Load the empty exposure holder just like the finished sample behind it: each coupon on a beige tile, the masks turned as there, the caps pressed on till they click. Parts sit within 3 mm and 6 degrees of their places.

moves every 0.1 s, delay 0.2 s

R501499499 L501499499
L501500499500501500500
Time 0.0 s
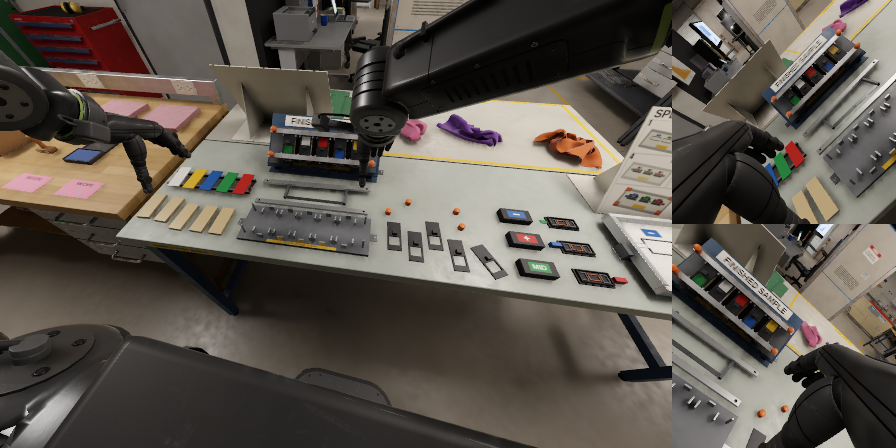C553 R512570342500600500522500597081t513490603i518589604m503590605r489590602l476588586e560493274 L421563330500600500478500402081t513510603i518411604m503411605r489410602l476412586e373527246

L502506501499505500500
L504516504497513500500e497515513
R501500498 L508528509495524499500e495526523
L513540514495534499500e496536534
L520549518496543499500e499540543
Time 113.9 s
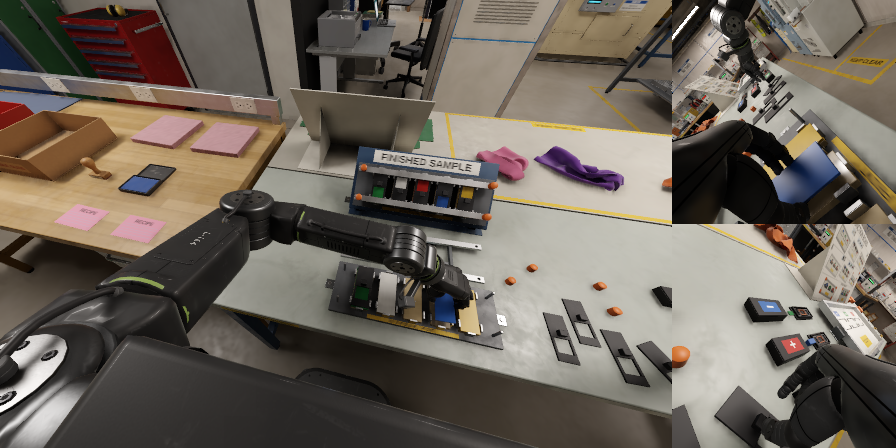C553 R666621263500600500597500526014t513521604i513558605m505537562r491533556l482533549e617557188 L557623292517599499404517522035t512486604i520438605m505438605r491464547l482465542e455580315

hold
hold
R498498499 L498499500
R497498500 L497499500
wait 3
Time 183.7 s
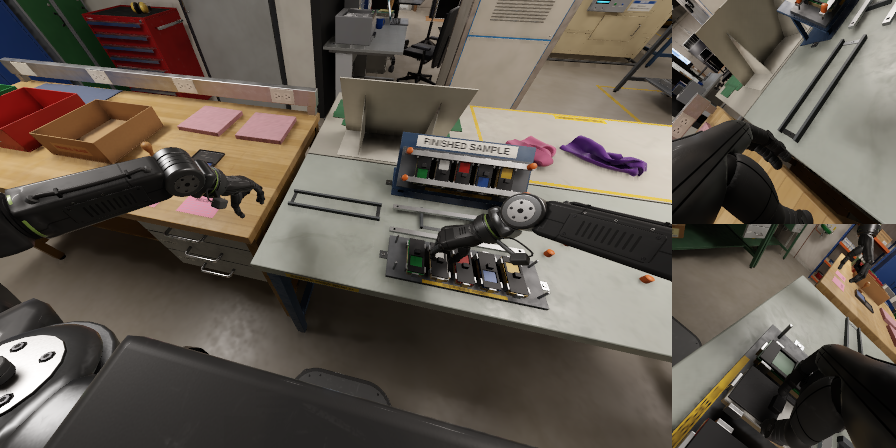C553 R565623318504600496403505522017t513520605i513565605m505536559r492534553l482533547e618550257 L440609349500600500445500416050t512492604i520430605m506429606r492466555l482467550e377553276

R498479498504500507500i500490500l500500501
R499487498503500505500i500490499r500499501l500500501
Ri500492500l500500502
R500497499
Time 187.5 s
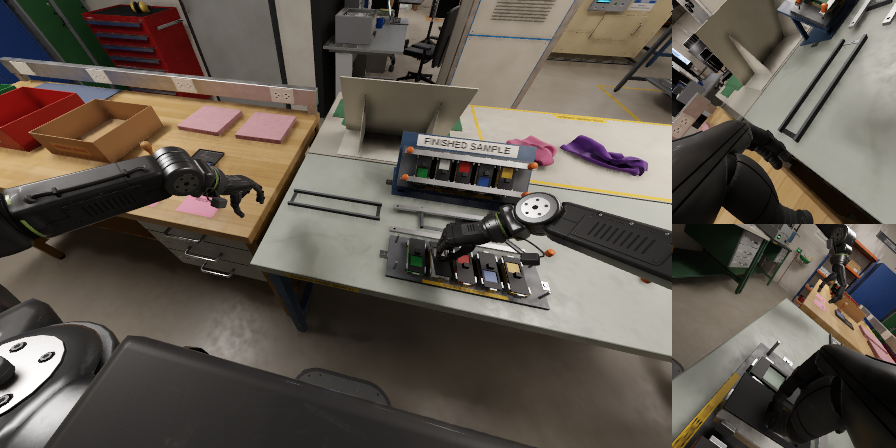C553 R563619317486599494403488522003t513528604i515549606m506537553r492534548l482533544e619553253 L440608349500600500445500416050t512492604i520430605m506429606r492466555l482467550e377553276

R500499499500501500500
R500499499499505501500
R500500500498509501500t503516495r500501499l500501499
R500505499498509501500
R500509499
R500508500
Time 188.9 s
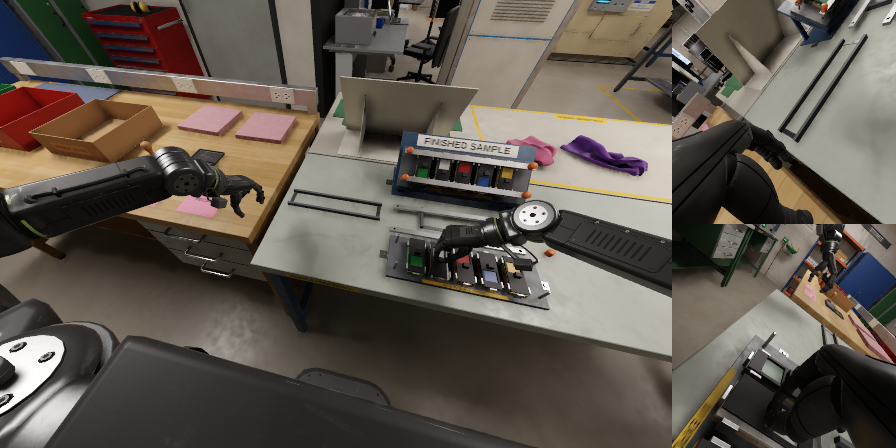C553 R563622319485599497406487531003t514528605i515549606m506538553r492535547l482535543e620554252 L440608349500600500445500416050t512492604i520430605m506429606r492466555l482467550e377553276

R500502499499500491500
R498503499498500490500
R497503499498500492500t503514495r500501500
hold
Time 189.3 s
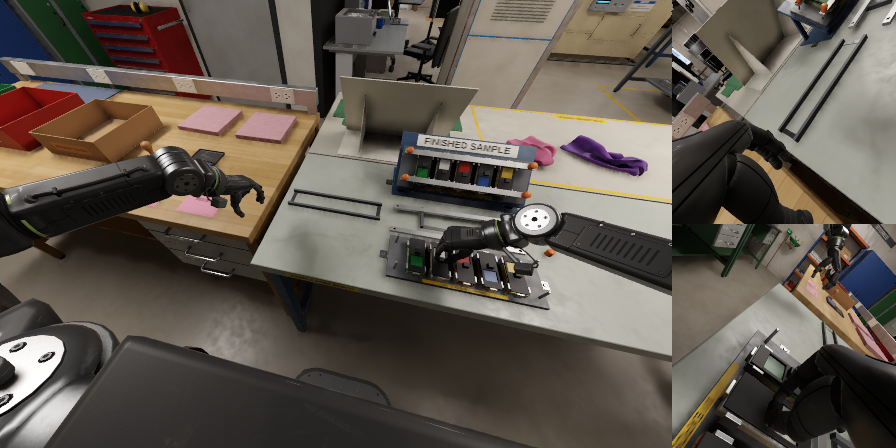C553 R564623318492600501405492531002t514529605i515550606m506538553r492535547l482535543e620551253 L440608349500600500445500416050t512492604i520430605m506429606r492466555l482467550e377553276

R498503499499500497500
hold
hold
R500503498
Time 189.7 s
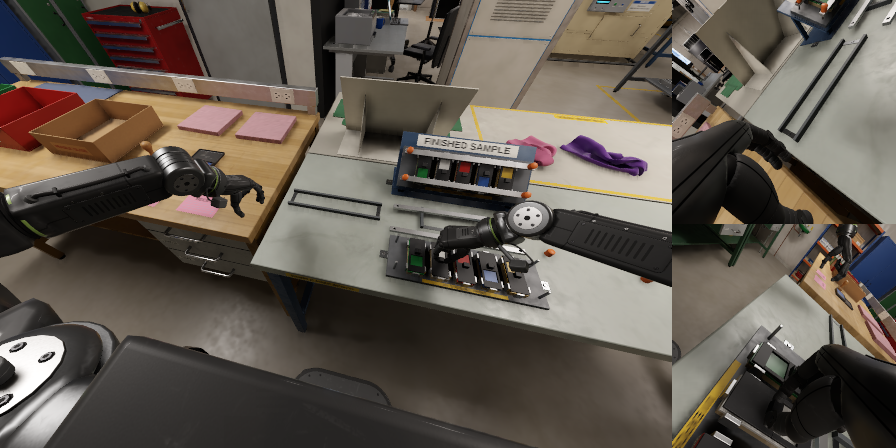C553 R564623318498600500405498532003t514527605i515548605m506538553r492536547l482535543e619550254 L440608349500600500445500416050t512492604i520430605m506429606r492466555l482467550e377553276

Rt504516494i501486495
R500502498
R500499499
R500494499500500501500
R500492498498499504500
R499491498495499506500
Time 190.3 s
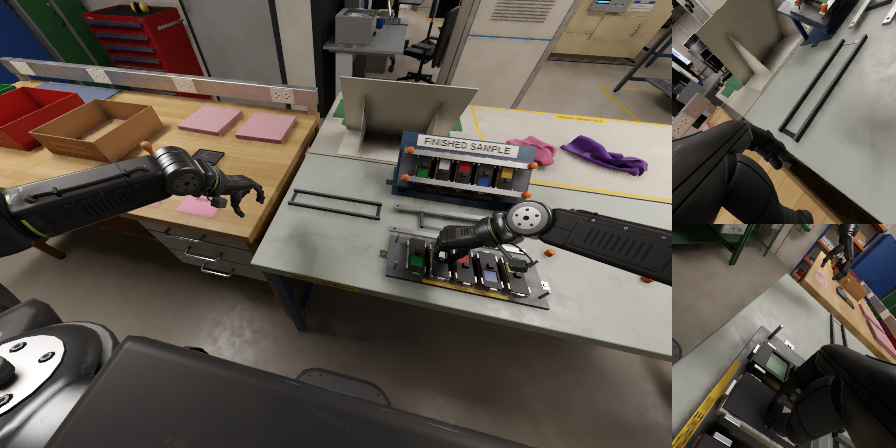C553 R564623318498600499405499532003t514527604i514548605m506538553r492536547l482535543e619549254 L440608349500600500445500416050t512492604i520430605m506429606r492466555l482467550e377553276

R499492498493498507500
R499493498493498507500
hold
R500498498497500503500
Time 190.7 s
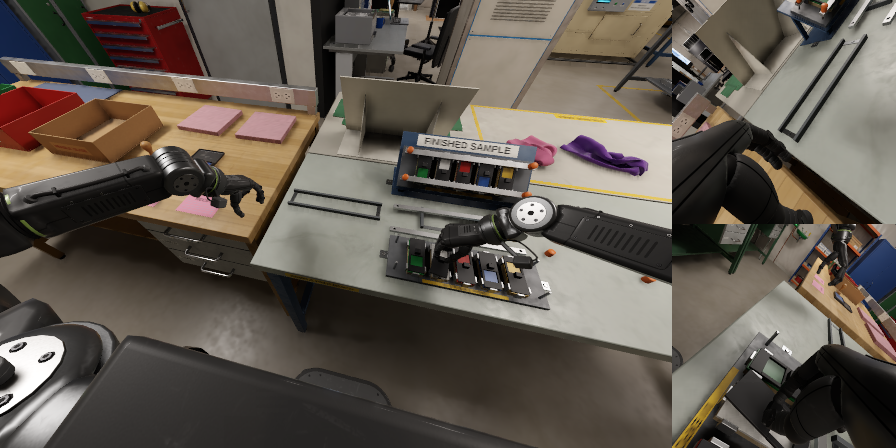C553 R563620318493600495405495531003t516528604i514549606m506538553r492536547l482535543e619550254 L440608349500600500445500416050t512492604i520430605m506429606r492466555l482467550e377553276

R500499498t500515495
hold
hold
hold
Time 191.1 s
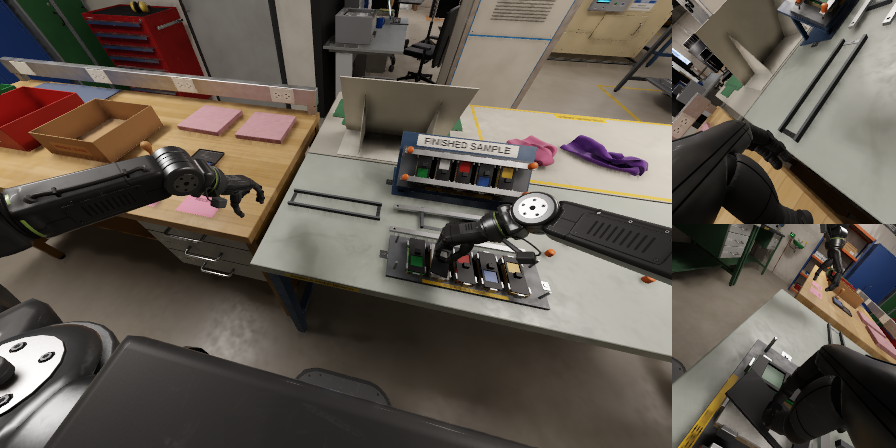C553 R563619317489599491405492530003t516528604i514549606m506538553r492536547l482535543e619551254 L440608349500600500445500416050t512492604i520430605m506429606r492466555l482467550e377553276

R500499500501493503500
R500499500502486505500
R501499501502481507500
R501501501502480507500t499515495i502484494
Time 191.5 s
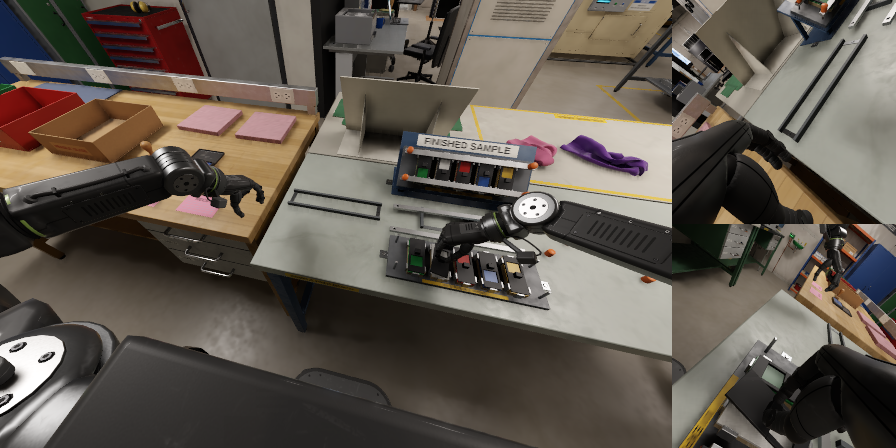C553 R563619318488599491404491527003t516528604i514549606m506538553r492536547l482535543e619552255 L440608349500600500445500416050t512492604i520430605m506429606r492466555l482467550e377553276

R500505500502485505500
R500508500e494506510
R500508499
R501505500500499500500
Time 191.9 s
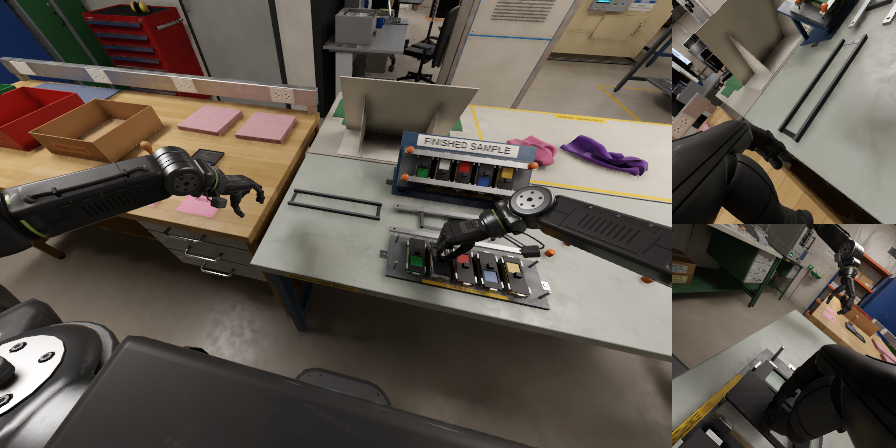C553 R563620318483598490402484508003t515528604i514549606m506538553r492536547l482535543e616555258 L440608349500600500445500416050t512492604i520430605m506429606r492466555l482467550e377553276

R501503502
R501502503501500499500
R501502502505501499500
R502502500508501498500
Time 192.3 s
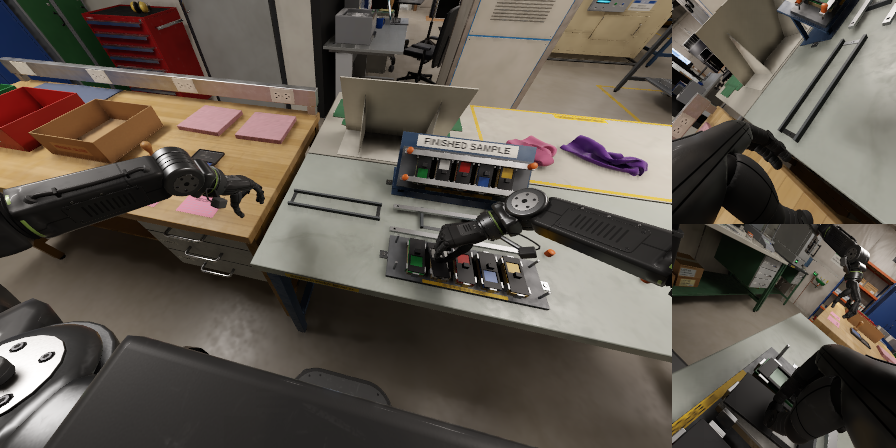C553 R563622318483598490402484506003t515529604i514550606m506538553r492536547l482535543e616556260 L440608349500600500445500416050t512492604i520430605m506429606r492466555l482467550e377553276

R504502499508501498500
R505502498505501497500
R504502499502501494500t498513496i502483493
R502503500499501490500
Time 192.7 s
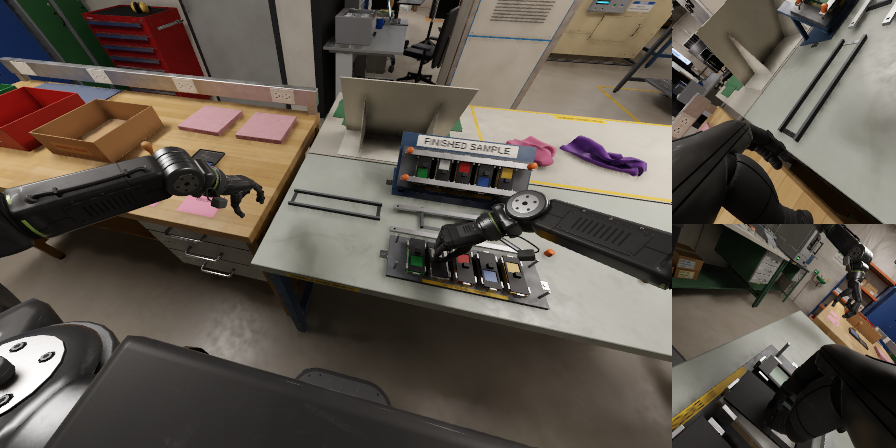C553 R563623319485599497401485506002t516529604i514550606m506538553r492536547l482535543e617556258 L441609350501600500445500416050t512492604i520430605m506429606r492466555l482467550e377553277

R500504500499500490500
R499504500499500491500
R500504500
hold
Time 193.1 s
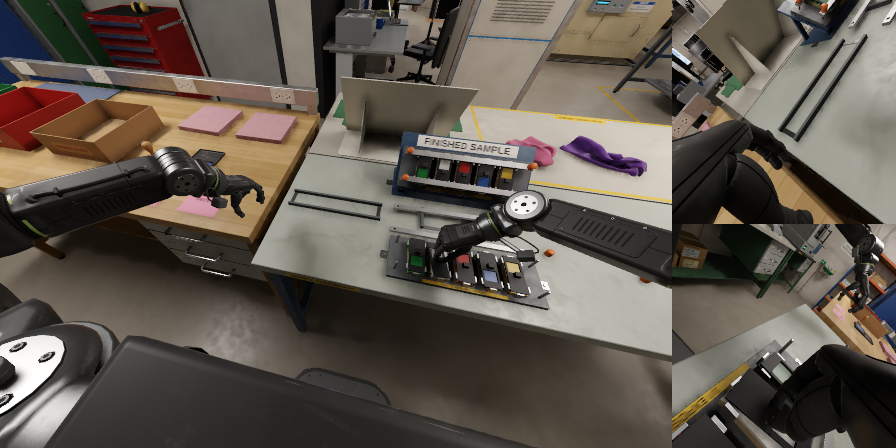C553 R564623319492600497400492506002t515530604i514551606m506538553r492536547l482535543e617554258 L441609350501600500445500416050t512492604i520430605m506429606r492466555l482467550e377553277

hold
hold
R501499500
R501494499500500501500
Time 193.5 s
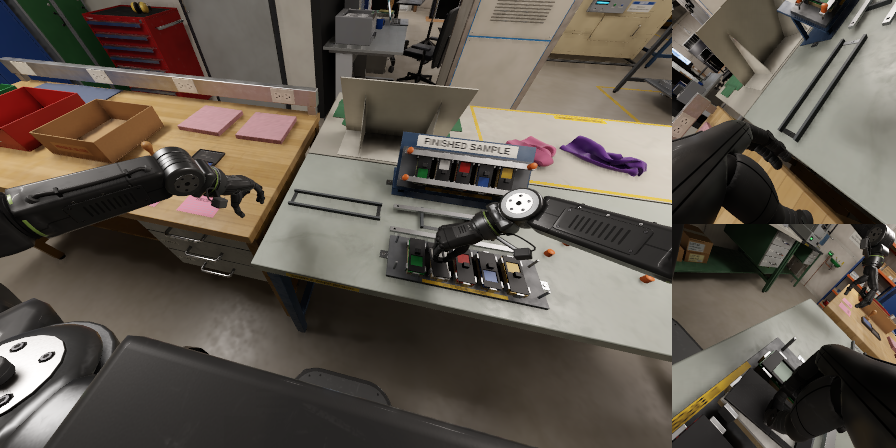C553 R563623319497600496400497506002t515529605i514550606m506538553r492536547l482535543e617553259 L441609350501600500445500416050t512492604i520430605m506429606r492466555l482467550e377553277

R501492499497503502500
R502492500494507504500e500496501
R502493500492509505500
R502495500492508505500
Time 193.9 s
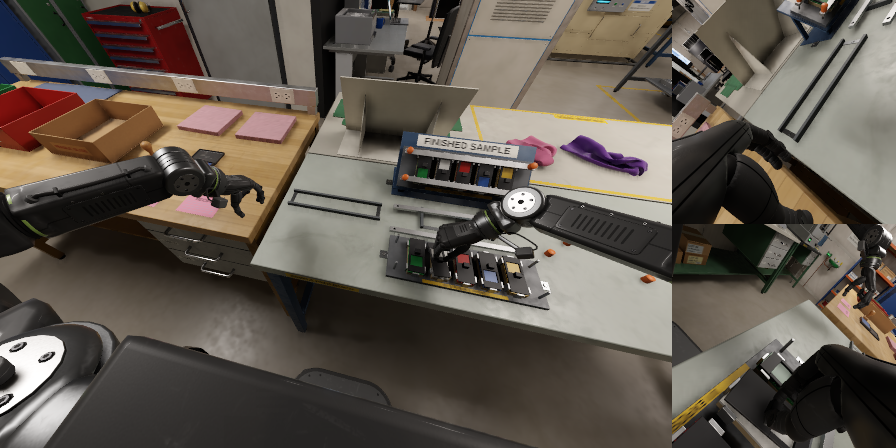C553 R563621318495600494400495509003t514528605i514550606m506538553r492536547l482535543e617552258 L440608349500600500445500416050t512492604i520430605m506429606r492466555l482467550e377553276

R501497499494506504500
hold
hold
Rt502514495
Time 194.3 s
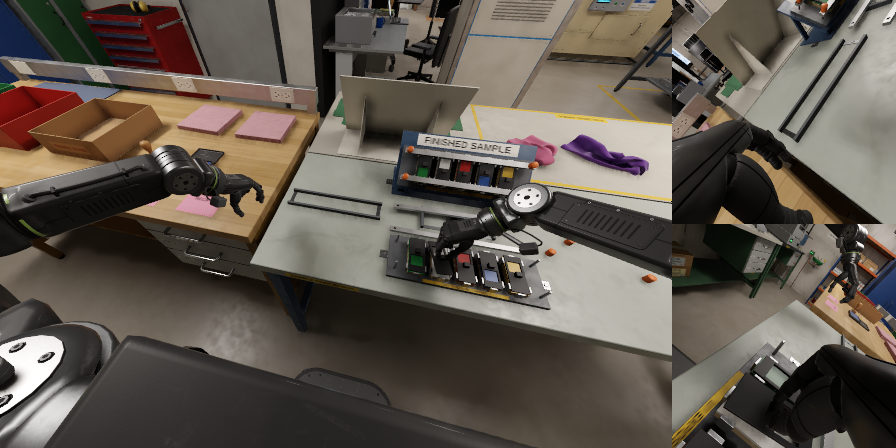C553 R563619318489599487402491517003t512528605i514550606m506538553r492536547l482535543e617551259 L440608349500600500445500416050t512492604i520430605m506429606r492466555l482467550e377553276

hold
hold
R499499498500507500500
R499500497500514500500
R499504497500514500500
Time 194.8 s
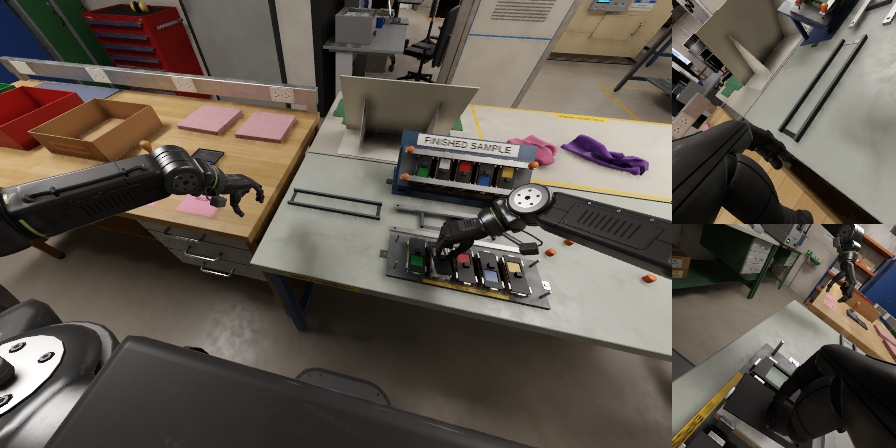C553 R563619318489598487402491518003t512528605i514549606m506538553r492536547l482535543e617552258 L440608349500600500445500416050t512492604i520430605m506429606r492466555l482467550e377553276

R500508497
R500508499t503515495
R500506501
R500503502
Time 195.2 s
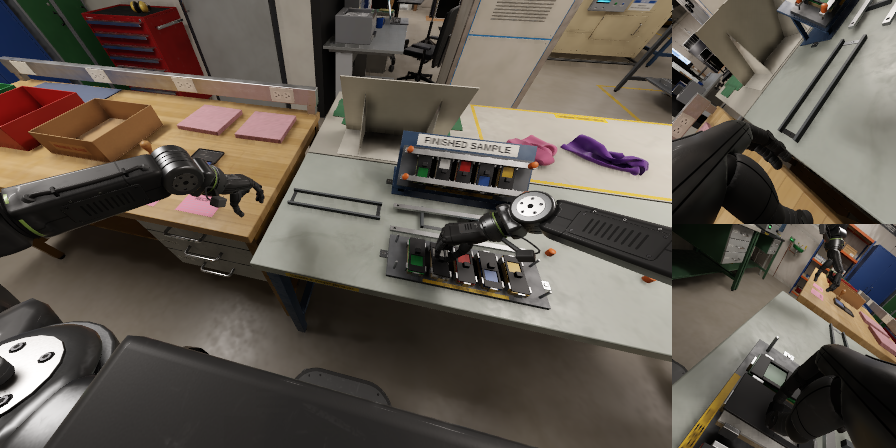C553 R563621318487598488405491530003t513528605i514549606m506538553r492536547l482535543e618552256 L440608349500600500445500416050t512492604i520430605m506429606r492466555l482467550e376553276

R501501502502500500500
R501502500505500499500
R501502499508501498500
R503502497507501498500
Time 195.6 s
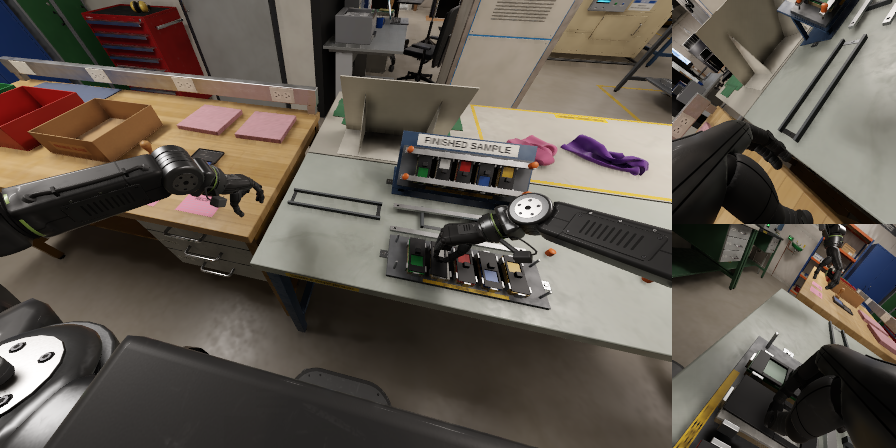C553 R563622318487599489405491530003t514528605i514549606m506538553r492536547l482535543e618552256 L440608349500600500445500416050t512492604i520430605m506429606r492466555l482467550e377553276

R504502497505501497500
R503503498501500494500
R501503499499500491500
R498504499498500490500
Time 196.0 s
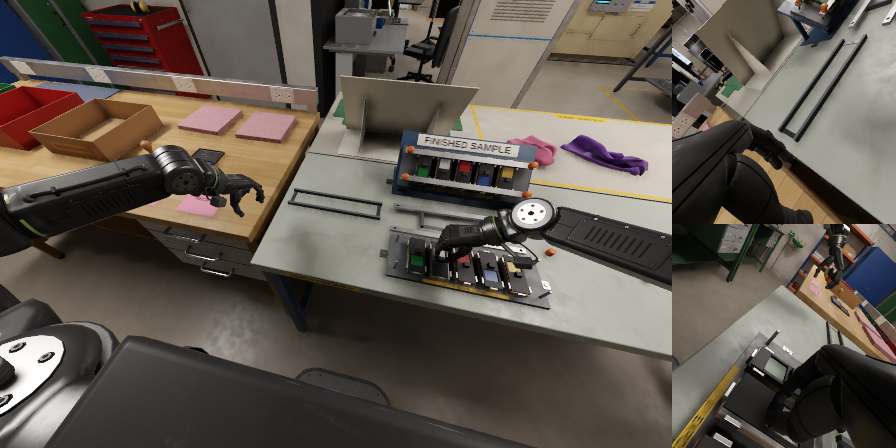C553 R564622318491599496405492530003t514528605i514549606m506538553r492536547l482535543e619552254 L440608349500600500445500416050t512492604i520430605m506429606r492466555l482467550e377553276

R498504499499500492500e495490511
R499504499499500495500
hold
hold
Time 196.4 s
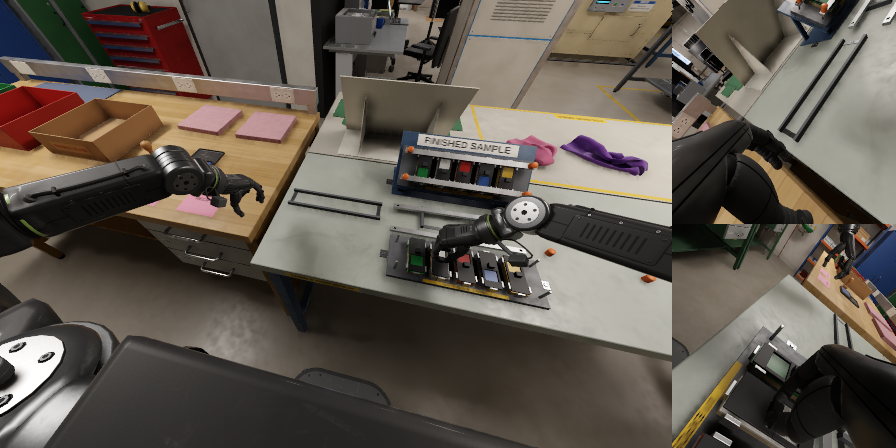C553 R564623319499600495405501530003t513528605i514549605m506538553r492536547l482535543e619550256 L440608350501600500445500416050t512492604i520430605m506429606r492466555l482467550e377553276

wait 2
Rt501508498i500493498
Rt500501500i500499500
R500503499t500499500i500501500
Rt500499500i500502500
R501503498t500499499i500503500
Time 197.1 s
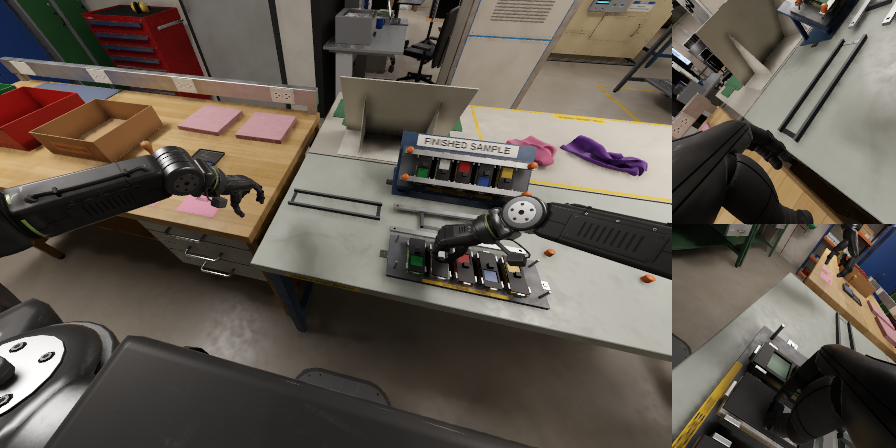C553 R564623319500600494405502530005t513526605i514548605m506538553r492536547l482535543e618549257 L441608350501600500445500416050t512492604i520430605m506429606r492466555l482467550e377553277

Rt500498500i499505501
Rt500495499i499511501m500499503r500500502l500500502
R501501498i499512501m500498504r500499503l500499503
R501493499t500498500i498514501m500499506r500498504l500498505
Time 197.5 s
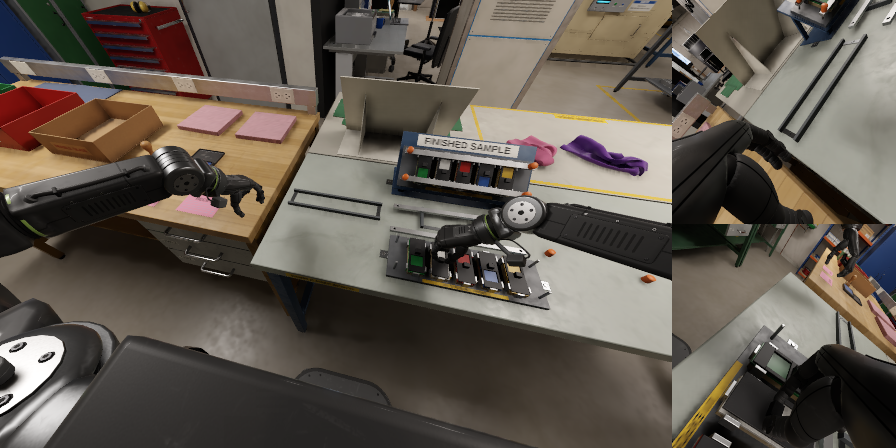C553 R563623318500600494405502530008t513523605i514549604m506538553r492536548l482535543e618549257 L440608349500600500445500416050t512492604i520430605m506429606r492466555l482467550e377553276

R500485499i498513501r500499505l500499503
R500479499501498501500i498510501m500500505l500500503
R500478498503496502500i500499500r500500503
R501480497504494504500i501495500
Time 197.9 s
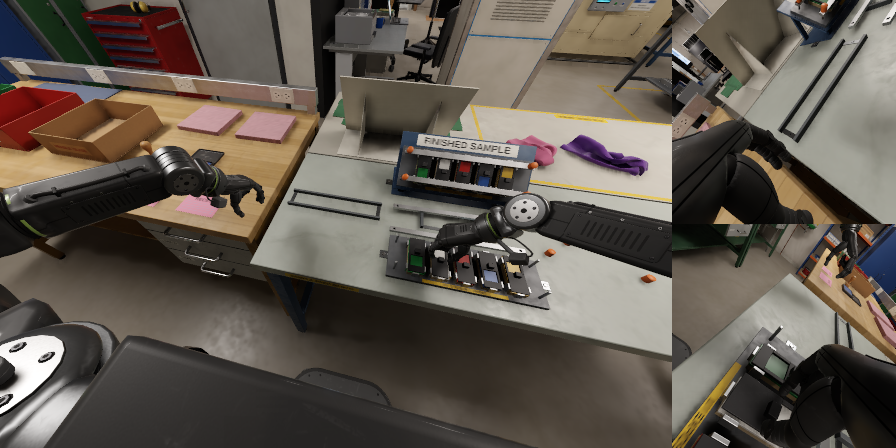C553 R563620318500600494405502530017t513520605i512564605m506536560r492534553l482533548e618547255 L440608349500600500445500416050t512492604i520430605m506429606r492466555l482467550e377553276

R502482497504493505500i501494500r500500502l500500501
R502488498503494504500
R501493499502497503500l501499501
hold
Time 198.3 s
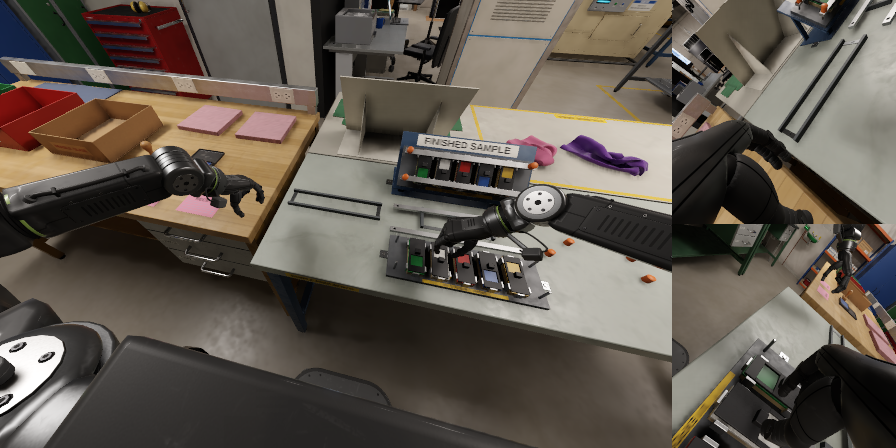C553 R564614318496600498403497524014t513520605i513559605m506536562r492534555l481533549e620547253 L440608349500600500445500416050t512492604i520430605m506429606r492466555l482467550e377553276

hold
hold
R500507499500500501500
R500514500499500502500
R500520500
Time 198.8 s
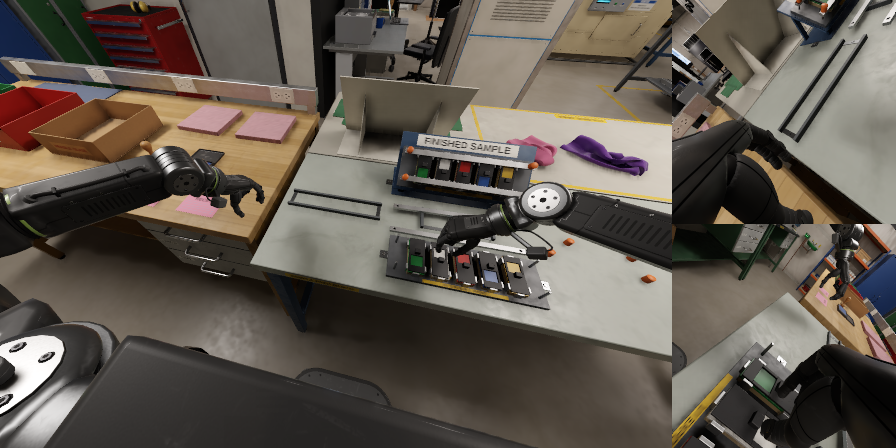C553 R564613318495600499403495523014t513520605i513558605m506536562r492534556l482533550e620548252 L440608349500600500445500416050t512492604i520430605m506429606r492466555l482467550e377553276

R501521500
R500518499e497506506
R500514498
R500508498
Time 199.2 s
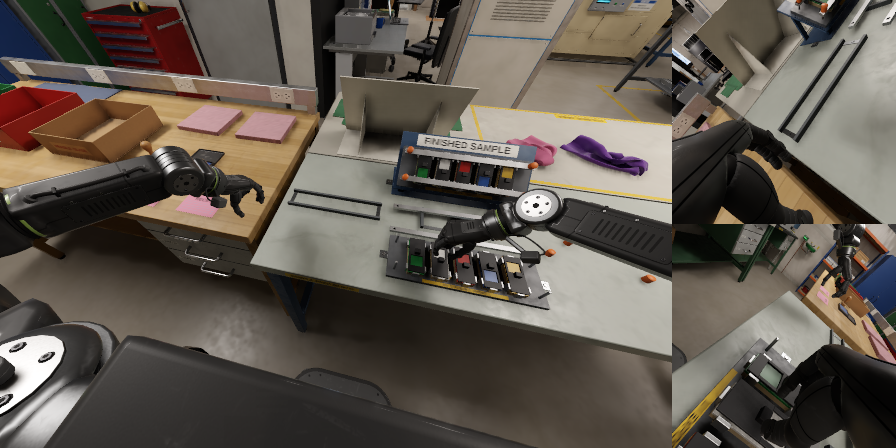C553 R564619318493600498403494523014t513520605i513558605m506536562r492534556l482533550e619550254 L440608349500600500445500416050t512492604i520430605m506429606r492466555l482467550e377553276

hold
hold
hold
hold
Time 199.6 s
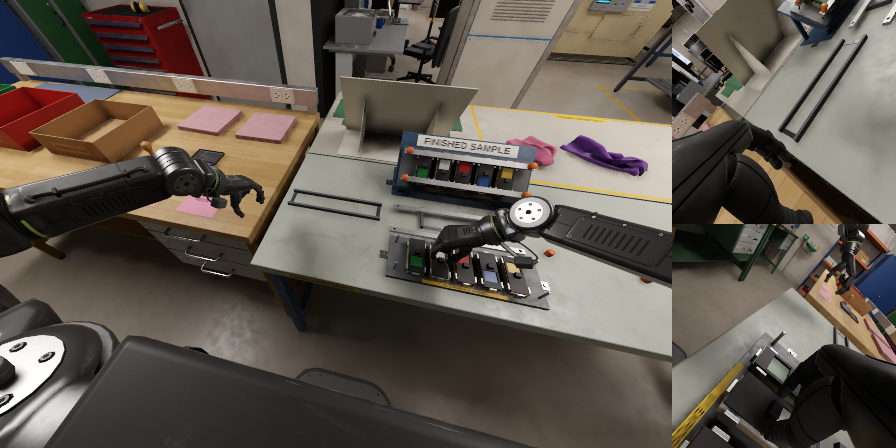C553 R564623318493600498403494523014t513520605i513558605m506536562r492534556l482533550e619552254 L440609349500600500445500416050t512492604i520430605m506429606r492466555l482467550e377553276

Rt500506500i500495500
hold
R500500498t500506500i500495500
Rt500506500i500495500
Rt499505500i500495500
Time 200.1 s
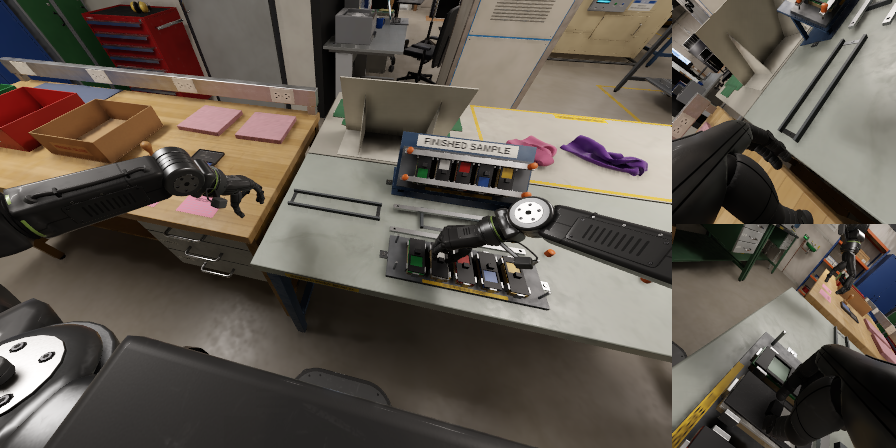C553 R564623318493600498403494523006t513526605i513554605m506536562r492534556l482533550e619552254 L440609349500600500445500416050t512492604i520430605m506429606r492466555l482467550e377553276

Rt499506500i500495500
Rt500505498i500495498
Rt502510496i502490496m500501498r500500498l500500499
Rt502515494i503485494m500500497l500500498
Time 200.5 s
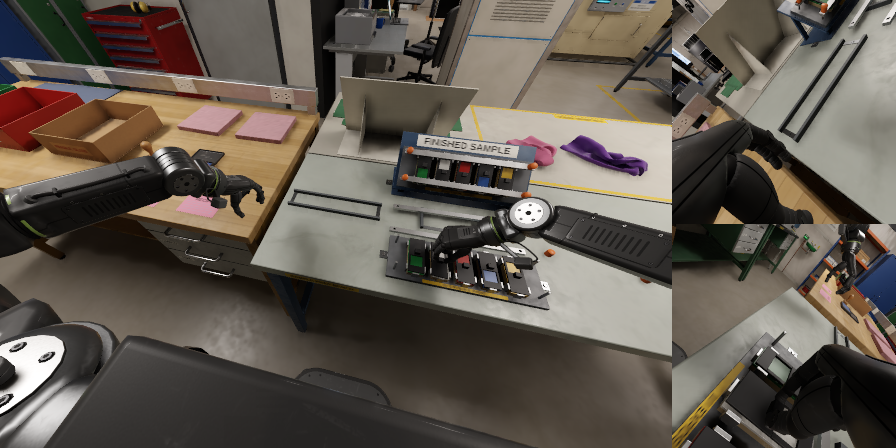C553 R564623318493600498403494523003t512528606i513552606m506536562r492534556l482533550e619552254 L440608349500600500445500416050t512492604i520430605m506429606r492466555l482467550e377553276

R500498499t502516494r500500497l501500498
R500493499500500501500m500500497l501500498
R500488498499500502500r500500498l501500498
R499489498498499504500m500500497r500500498l500500498
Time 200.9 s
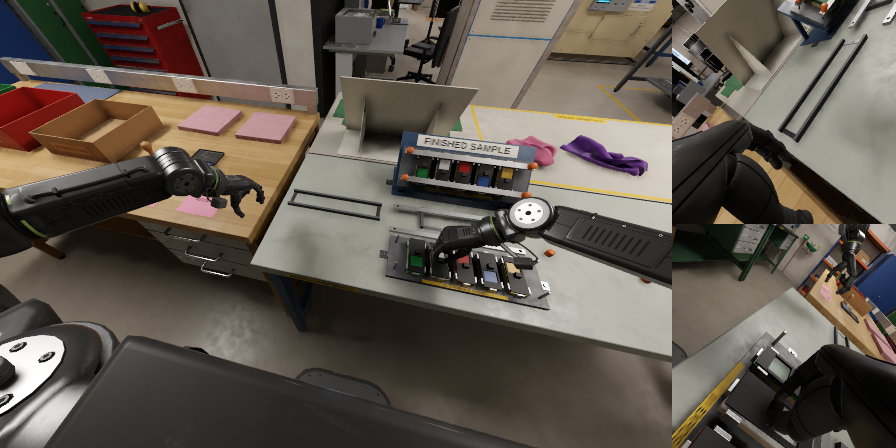C553 R564622318493600498403494523001t513530604i514551605m506536559r492534553l483533548e619552254 L440609349500600500445500416050t512492604i520430605m506429606r492466555l482467550e377553276

R499493497497499506500
R499497498497499506500m500500497r500500498l500500498
hold
Rm500500498r500500498l500501498
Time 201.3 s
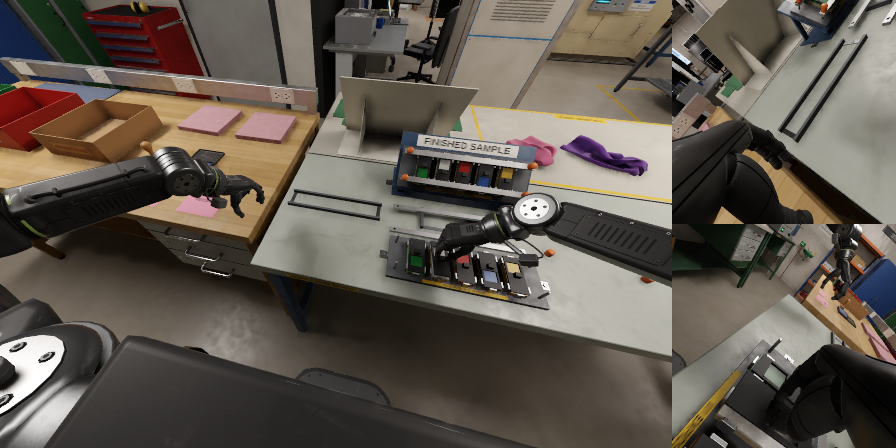C553 R563620317488599496403489522001t513530604i514551605m506537556r492534551l482533545e619552254 L440608349500600500445500416050t512492604i520430605m506429606r492466555l482467550e377553276

hold
Rm500501499r500501498
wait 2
R500500499499503499500
R501500500499506499500t503515495r499501499l500501499
